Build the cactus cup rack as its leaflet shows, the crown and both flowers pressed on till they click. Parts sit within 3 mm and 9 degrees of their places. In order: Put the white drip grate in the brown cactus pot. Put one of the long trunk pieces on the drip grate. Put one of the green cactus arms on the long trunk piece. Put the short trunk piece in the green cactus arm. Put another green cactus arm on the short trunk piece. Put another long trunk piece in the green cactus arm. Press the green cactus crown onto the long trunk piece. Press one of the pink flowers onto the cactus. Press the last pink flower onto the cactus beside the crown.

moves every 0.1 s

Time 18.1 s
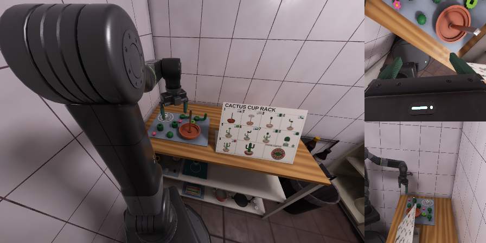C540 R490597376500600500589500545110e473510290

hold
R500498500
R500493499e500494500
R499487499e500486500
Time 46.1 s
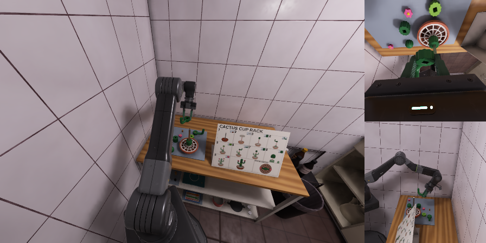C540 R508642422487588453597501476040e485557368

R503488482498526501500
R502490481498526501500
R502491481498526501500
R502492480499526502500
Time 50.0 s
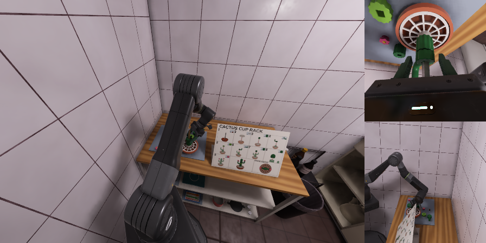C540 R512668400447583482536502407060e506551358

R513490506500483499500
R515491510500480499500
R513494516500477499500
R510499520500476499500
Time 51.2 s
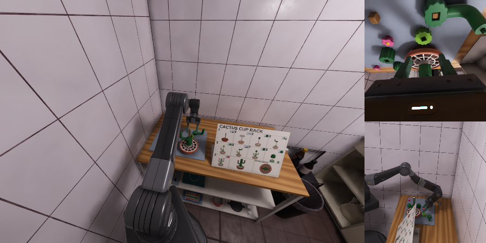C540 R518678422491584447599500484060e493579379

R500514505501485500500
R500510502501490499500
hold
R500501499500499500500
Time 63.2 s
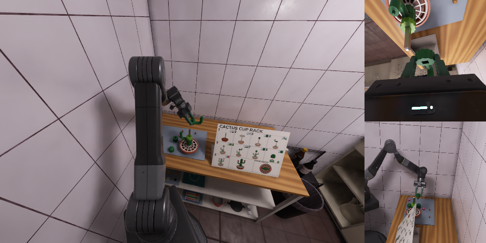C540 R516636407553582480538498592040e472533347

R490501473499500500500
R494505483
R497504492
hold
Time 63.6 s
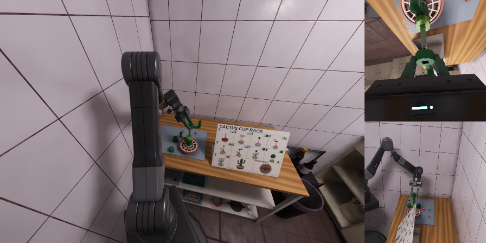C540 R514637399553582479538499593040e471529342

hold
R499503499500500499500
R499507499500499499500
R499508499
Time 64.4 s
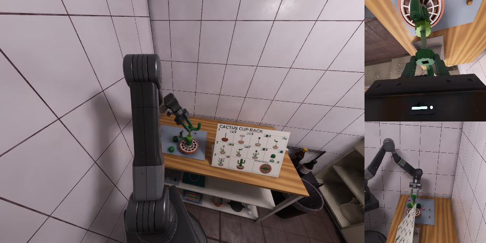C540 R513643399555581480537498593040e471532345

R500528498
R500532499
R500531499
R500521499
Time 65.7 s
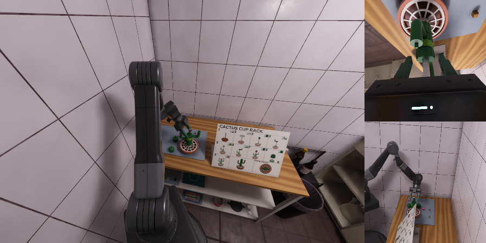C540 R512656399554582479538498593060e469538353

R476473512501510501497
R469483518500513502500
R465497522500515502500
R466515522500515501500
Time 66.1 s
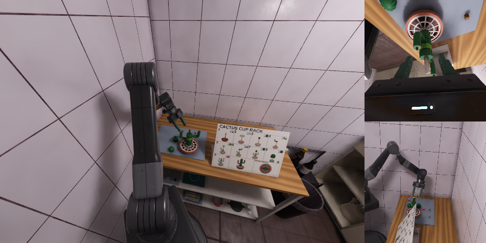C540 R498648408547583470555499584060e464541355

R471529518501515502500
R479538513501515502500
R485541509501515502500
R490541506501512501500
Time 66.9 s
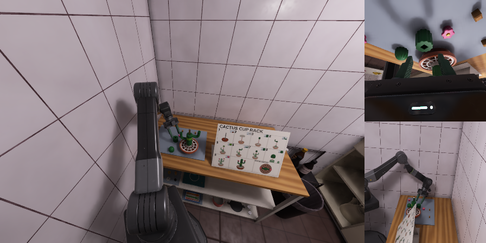C540 R486677416533585458579500562057e461564373

hold
hold
hold
R500511500
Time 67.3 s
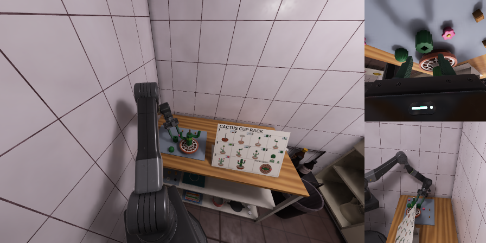C540 R486678415533585458579499562057e460564373

R499522500500500501500
R499522499
R500514499
R500507499
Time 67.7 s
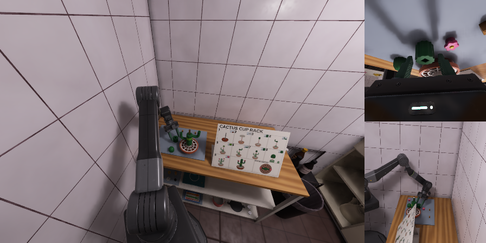C540 R486686416532585458579500562057e460570376

R500503499500500500460
R500502499500500500460
R500501499500500500460
hold
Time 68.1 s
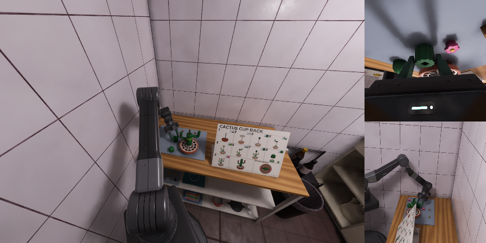C540 R486688416532585458579500561041e460571376

R499499499500500500460
hold
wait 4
R501489499
R502477499501500499500
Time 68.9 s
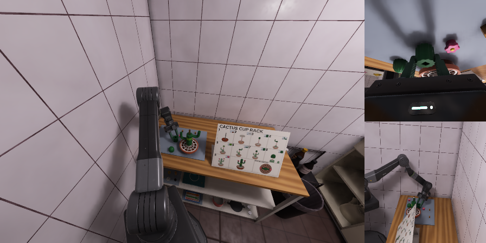C540 R486686416532585458579501561041e460570376

R504465500
R506458501
R509453501500501500500
R510451500500502500500
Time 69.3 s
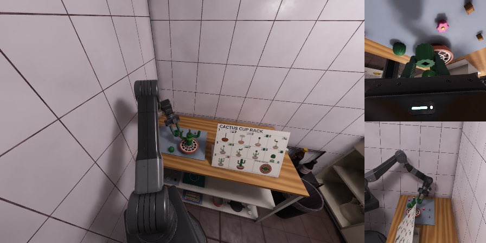C540 R489669416533585459579499561041e463559370

R510451498
R512451495499501500500
R514453489
R517456483500502500500
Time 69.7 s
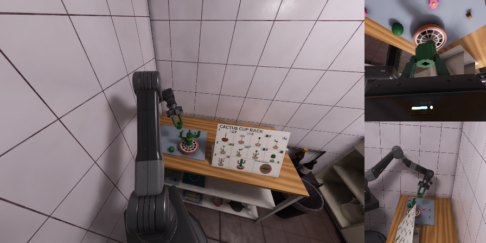C540 R495648414532585458580500560041e467548362

R521462476
R525469472
R527479472499501499500
R528488475
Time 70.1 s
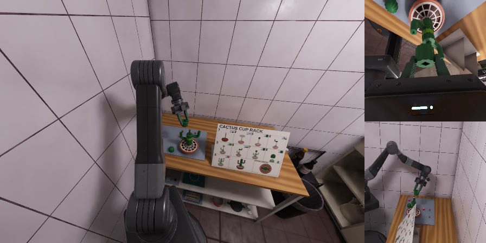C540 R505634404531585457581500558041e473537352

R522496481
R514500488500500500500
R507501494
hold
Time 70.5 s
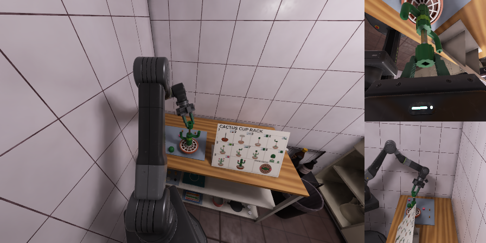C540 R513634398531585457582500558041e476534349

hold
hold
R499503499500501500500
R499507499500502501500
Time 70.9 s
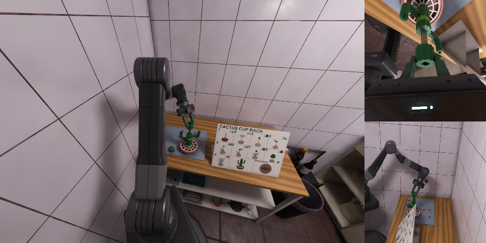C540 R513635398530585456582500557041e476535349

R499507499
R500506499
R500506498
R500507498
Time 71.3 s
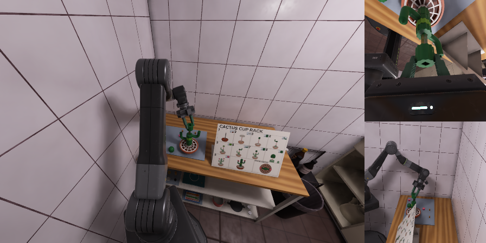C540 R513638398529585456583501556041e477536351

R499512499
R499517499
R499520499
R500519499
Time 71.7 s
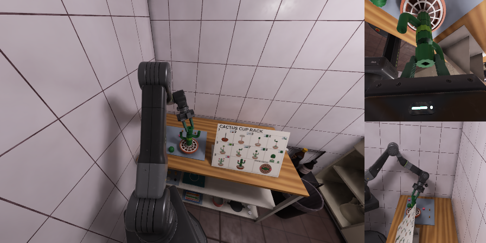C540 R513645398529585456583501556041e477539354

R500514499
R499508499501500500519
R499503499
R500501499
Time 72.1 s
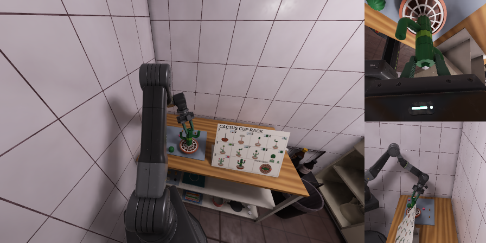C540 R513650399529585456583500556053e477541356

hold
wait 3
R499499498
hold
hold
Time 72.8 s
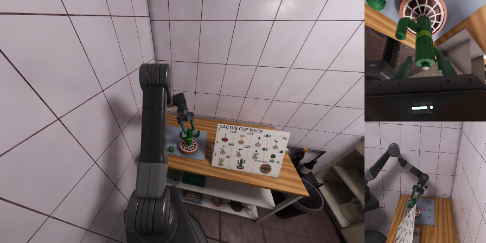C540 R513650398529585457583500556060e477541356

hold
R496492505
R490485512
R480487520500499500500
R472494525501498500500
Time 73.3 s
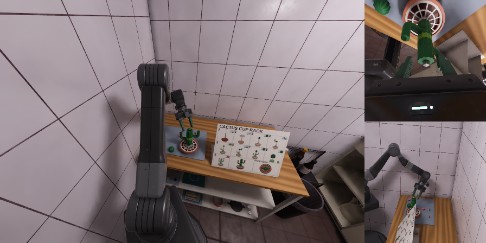C540 R508646404529585457582500557060e474542357

R465505524501498500500
R461514517501498501500
R461523507501498501500
R465529496501498500500
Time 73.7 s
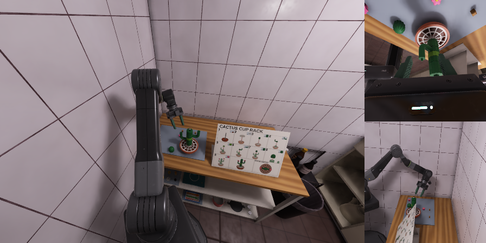C540 R492652412530586459580500559060e465547361

R470532485501498500500
R476533477501499501500
R483533471
R488533468
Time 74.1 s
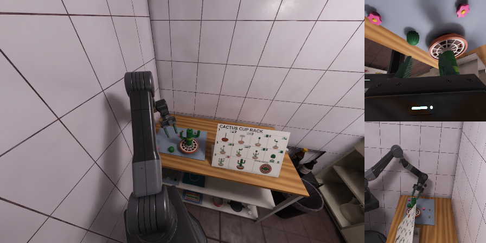C540 R481667403531586460579500561060e459550362

R492530469
R496527473
R499522481
R499516489
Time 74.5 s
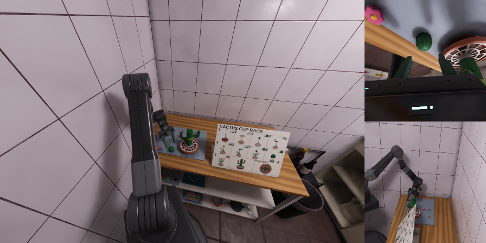C540 R479679392531586460579500561060e456552364

R499507495
R500501498
hold
R500500499500499500500
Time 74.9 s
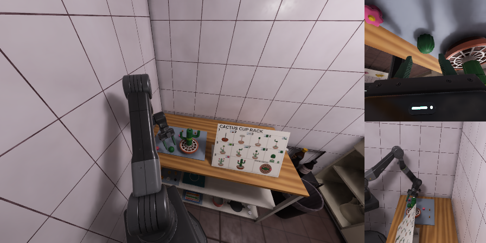C540 R479681391531586460579500561060e455553365

hold
R500501499
R501511501
R501521503501500500500
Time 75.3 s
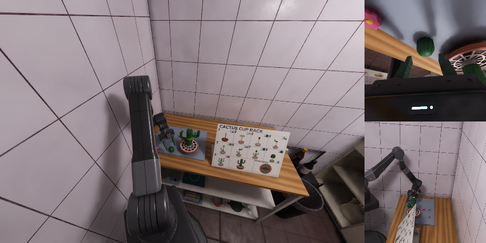C540 R479685391531586460579500561060e455555366

R501520502
R500514500
R500508499
R500504499500499501460
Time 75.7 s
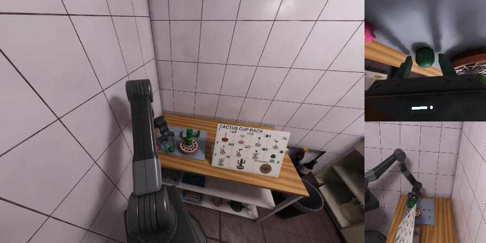C540 R479691392531587461579500562060e455560369

R500502499500499501460
R500501499500500500460
hold
hold
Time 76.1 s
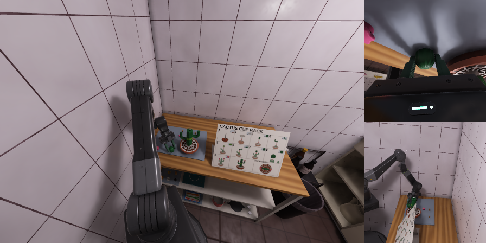C540 R479691392531587460579500562041e455560370

R500499499501500500460
R500499499501500500490
R500499499500500500490
R499499499500500500490
hold
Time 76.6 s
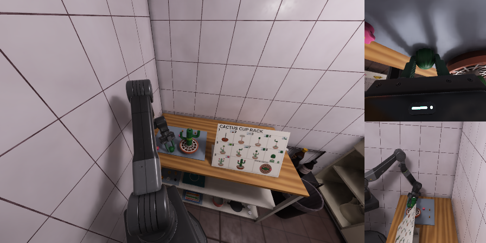C540 R479691392531587461579500562041e455560369

R500499499
hold
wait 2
R500488500
R499475501499501500500
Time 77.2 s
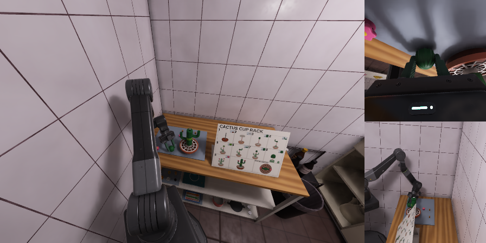C540 R479688392531587461579500562041e455559368

R499464502
R500456503500501499500
R502450505500503499500
R504449506500506500500
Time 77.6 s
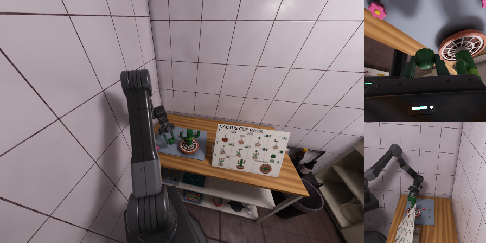C540 R480668394530587460581500559041e457547361

R508449506499508500500
R513451506499509500500
R521454505500509500500
R529458504500509500500
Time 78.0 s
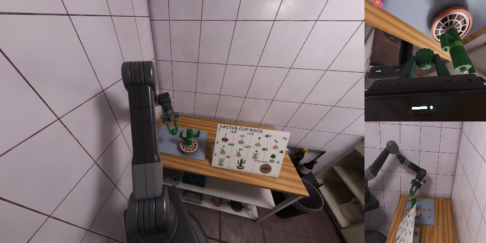C540 R487647397523587456588500547041e464538353

R537465503500510500500
R542473502500509499500
R542482501499507499500
R539490500499505500500
